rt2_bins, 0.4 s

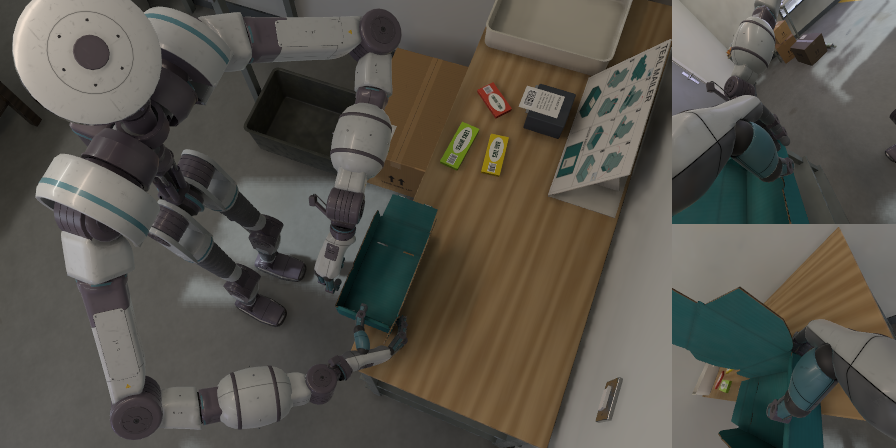R 583 -96 844, -18 96 -20, 94 10 -34, 88, tips 20 4 153, 29 113 154, 5 112 154. L 423 -35 879, 7 1 -100, 0 100 1, 24, tips 21 -36 153, 30 -80 155, 6 -80 154. Base. Camera 783 -402 2535, -23 28 -93, 91 39 -11

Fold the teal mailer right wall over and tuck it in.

0 127 128 133 128 128 138 70 129 127 128 128 128 128 128 128 129 138 121 105 128 127 128 204 128 128 128 128 128 128 128 128 128 128 128 128
